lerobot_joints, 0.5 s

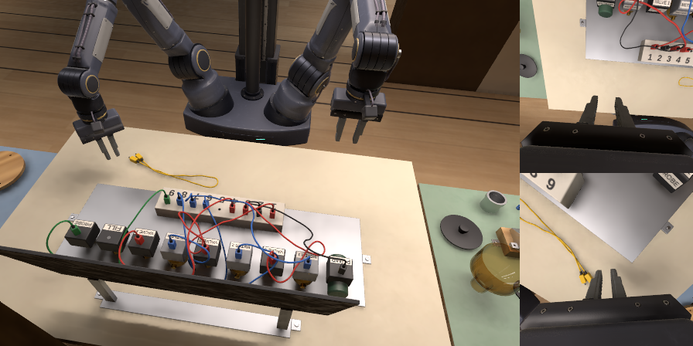R joints 14 16 -1 102 -16 55 -49, 435 -336 100, 7 8 -99, 67 -75 -1, 15. L joints -33 9 -37 88 -14 83 -3, 416 299 249, -1 -1 -100, 0 -100 1, 31. Torso joints 476. Base. Camera 1043 158 797, -65 -7 -75, -14 99 3
{"right_j1.pos": 14.3, "right_j2.pos": 16.1, "right_j3.pos": -1.1, "right_j4.pos": 101.7, "right_j5.pos": -16.3, "right_j6.pos": 55.1, "right_j7.pos": -49.2, "right_grip.pos": 13, "left_j1.pos": -32.5, "left_j2.pos": 9.5, "left_j3.pos": -37.3, "left_j4.pos": 88.2, "left_j5.pos": -13.8, "left_j6.pos": 83.5, "left_j7.pos": -3.0, "left_grip.pos": 28, "t1.pos": 476.3, "forward.pos": 0.0, "left.pos": 0.0, "turn_left.pos": 0.0}

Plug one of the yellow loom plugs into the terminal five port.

{"right_j1.pos": 13.8, "right_j2.pos": 13.3, "right_j3.pos": -1.0, "right_j4.pos": 113.8, "right_j5.pos": -29.7, "right_j6.pos": 52.9, "right_j7.pos": -63.4, "right_grip.pos": 13, "left_j1.pos": -32.5, "left_j2.pos": 9.5, "left_j3.pos": -37.3, "left_j4.pos": 88.1, "left_j5.pos": -13.8, "left_j6.pos": 83.5, "left_j7.pos": -3.0, "left_grip.pos": 28, "t1.pos": 476.3, "forward.pos": 0.0, "left.pos": 0.1, "turn_left.pos": 0.0}
